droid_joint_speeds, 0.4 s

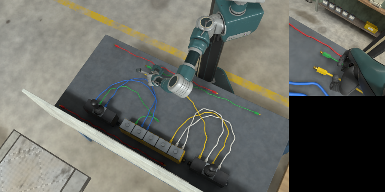R joints 86 37 144 107 -132 -29 124, 10 -466 24, -17 -20 -97, -77 64 1, 13, tips 17 27 107, 17 67 107, 6 44 74, -10 40 66, -22 39 59. Torso joints 781. Base. Camera 874 -599 1760, -39 2 -92, 26 96 -9

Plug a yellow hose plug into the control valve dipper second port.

[-0.15, 0.11, 0.01, -0.22, 0.00, -0.10, -0.04, 0.86, 0.000, 0.000, 0.000, 0.000, 0.000, 0.000, 0.000, 0.000, 0.000, 0.000, 0.000, 0.000, 0.000, 0.000, 0.000, 0.000, 0.000, 0.000, 0.000]
